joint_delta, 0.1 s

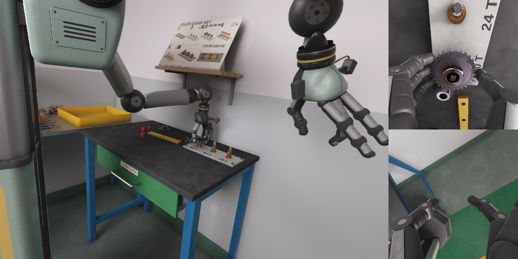R joints 119 87 -115 127 -73 -14 -137, 478 -426 1066, 42 -3 -91, -9 -100 -1, 50, tips 0 -35 145, 23 102 129, 0 33 147, -23 103 129. L joints 24 -5 6 80 -31 -104 46, 594 191 845, 2 1 -100, -95 -33 -2, 74, tips 0 46 145, 23 -39 147, 0 -46 147, -23 -40 147. Torso joints 816. Base. Camera 36 -644 1153, 51 82 -25, 86 -49 11

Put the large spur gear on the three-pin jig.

R500500500500500500500501t500500500i500501500m500500500r500500500 L499502498496501505501485t500480498i500510499m500509499r500511499 B500500500
